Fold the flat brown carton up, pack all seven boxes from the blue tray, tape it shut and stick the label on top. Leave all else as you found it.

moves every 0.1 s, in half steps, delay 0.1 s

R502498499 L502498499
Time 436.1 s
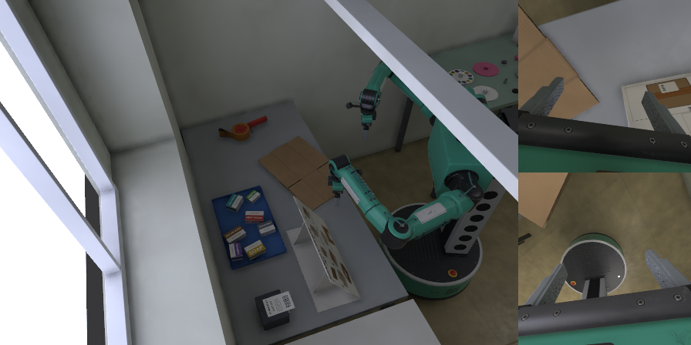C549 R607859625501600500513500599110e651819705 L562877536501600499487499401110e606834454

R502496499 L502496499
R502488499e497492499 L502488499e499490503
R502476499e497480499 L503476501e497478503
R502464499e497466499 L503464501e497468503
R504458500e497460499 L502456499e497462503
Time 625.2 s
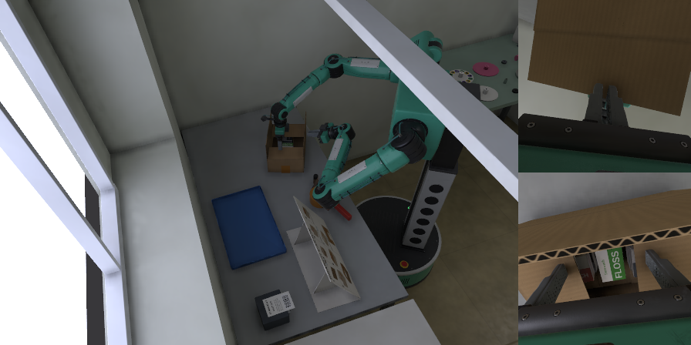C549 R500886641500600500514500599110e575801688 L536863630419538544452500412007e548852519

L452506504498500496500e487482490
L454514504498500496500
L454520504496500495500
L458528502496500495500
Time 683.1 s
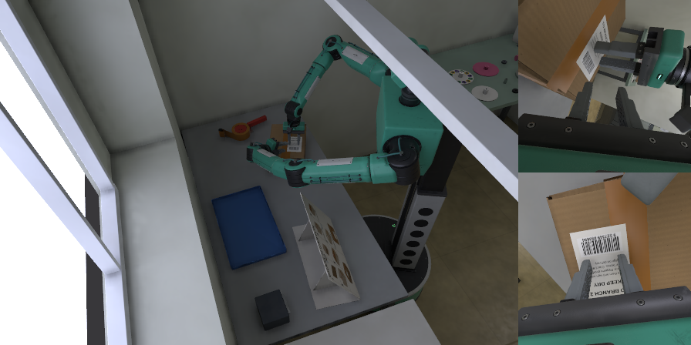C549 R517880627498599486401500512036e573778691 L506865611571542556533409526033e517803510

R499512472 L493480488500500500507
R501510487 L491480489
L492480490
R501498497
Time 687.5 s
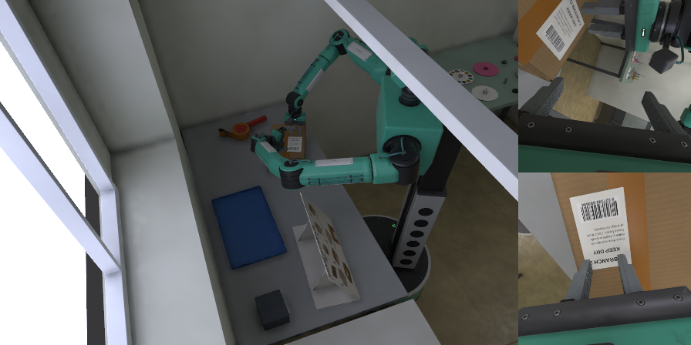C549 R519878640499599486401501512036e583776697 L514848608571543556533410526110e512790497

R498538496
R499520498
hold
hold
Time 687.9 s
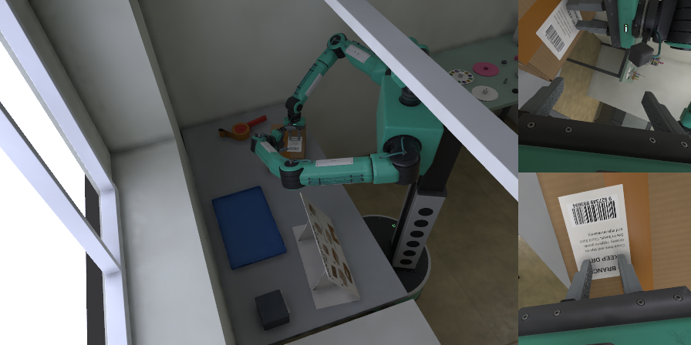C549 R519883640498599486401500512036e581778696 L514848608571543556534410526110e512790497

hold
R502494488
R501486480
R498484468
R499490461
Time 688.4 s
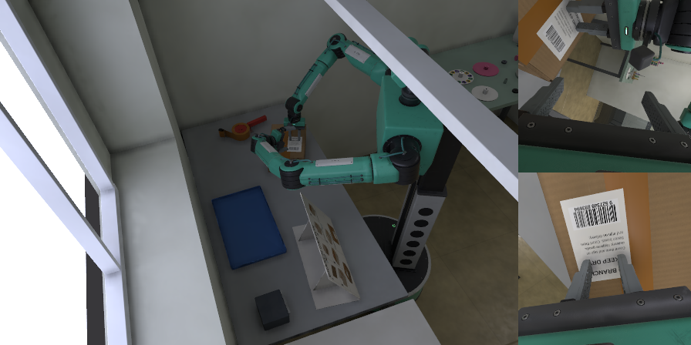C549 R518881638498599486401500512036e580778696 L513848608571543556533409526110e512790497

R501506465
R499516472e474504483
R500514485e482504488
R501504491
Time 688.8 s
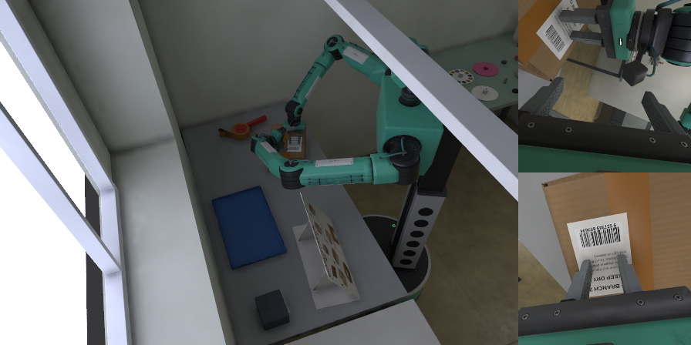C549 R518883632498599486401500512036e576778693 L514848608571543556534410526110e512790497

R502494488
R500486478
R498484468
R498492464
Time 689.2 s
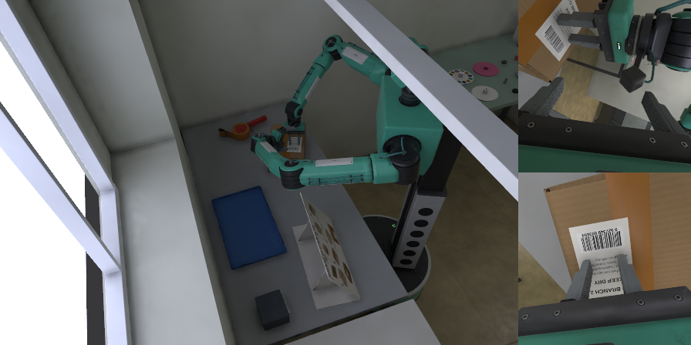C549 R517881629498599486401500512036e574778692 L513848608571543556533410526110e512790497

R501506465
R499516472
R500514485
hold
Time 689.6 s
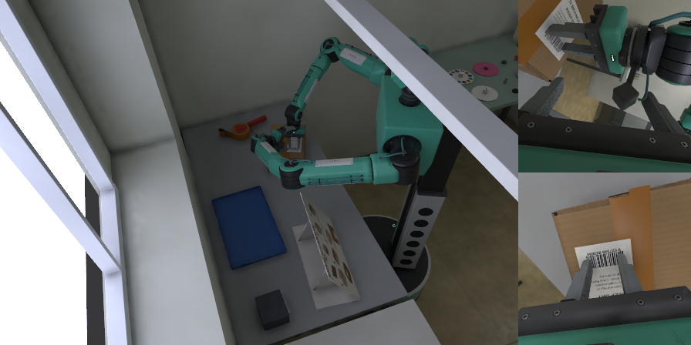C549 R516883623498599486401500512035e571779689 L514848608571543556533410526110e512790497

hold
L501498497
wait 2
R512458508500500500505e513474512
R524414521500500500528
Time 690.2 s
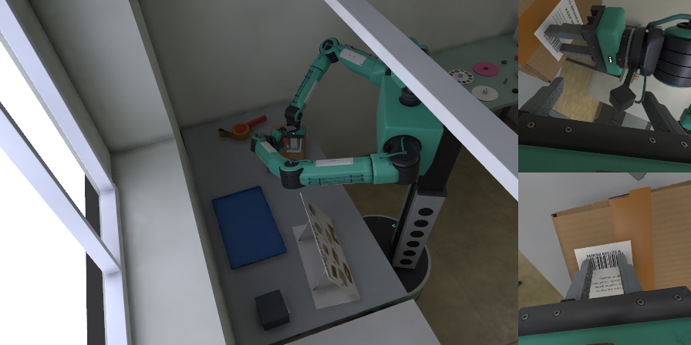C549 R517882623498599486401500512036e572778690 L514848608571543556533410526110e512790497

R540392540
R557400557500500500526
R567410570
R571414573500500500525e613472549
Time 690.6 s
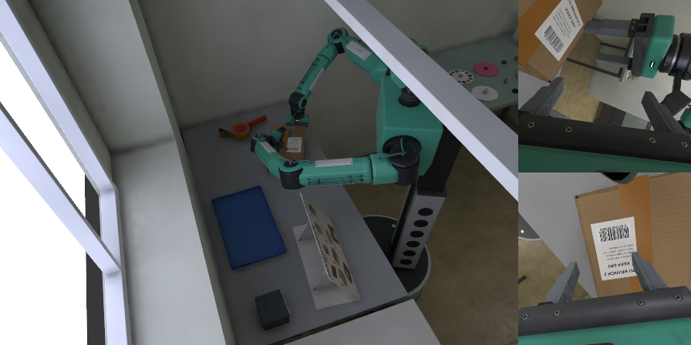C549 R525862633498599486401499512087e590769701 L514848608571543556533410526110e512790497

R571416573
R566422568
R546450544
R519478516
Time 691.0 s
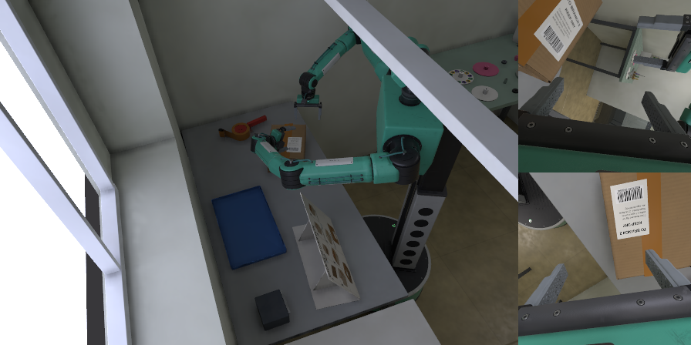C549 R539846647497599486401499513110e614767708 L514848608571543556533410526110e512790497

hold
hold
hold
hold
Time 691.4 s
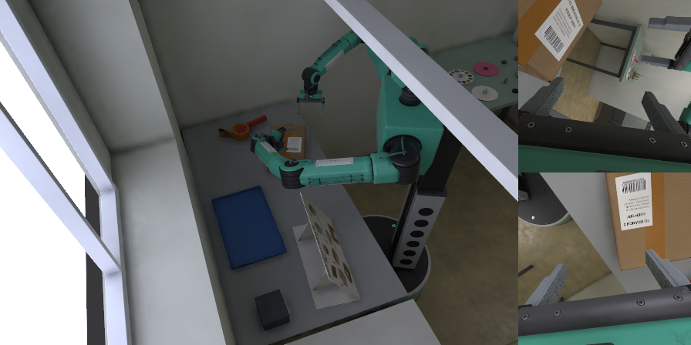C549 R540845648498599486401500512110e614766708 L513848608571542556533409526110e512790497

R504496500
hold
R502498499
hold
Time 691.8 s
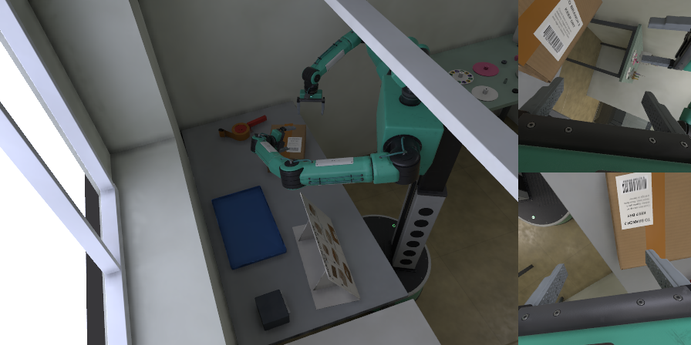C549 R540845648498599486401500512110e614767708 L514848608571543556534410526110e512790497

hold
hold
hold
hold
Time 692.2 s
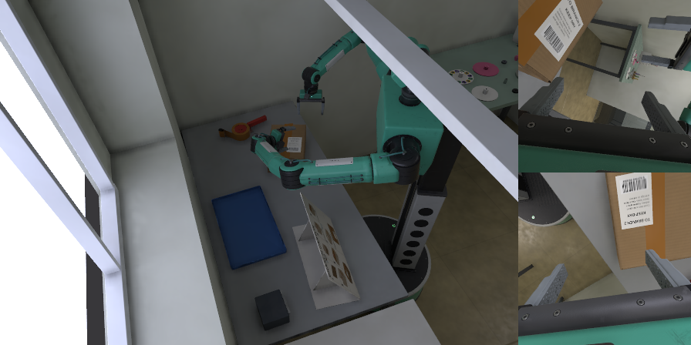C549 R540845648498599486401500512110e614767708 L514848608571543556533410526110e512790497

hold
hold
hold
hold
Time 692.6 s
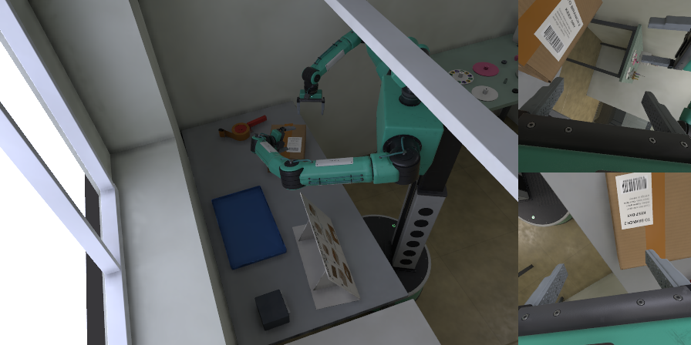C549 R540845648498599486401500512110e614767708 L513848608571543556533410526110e512790497

done
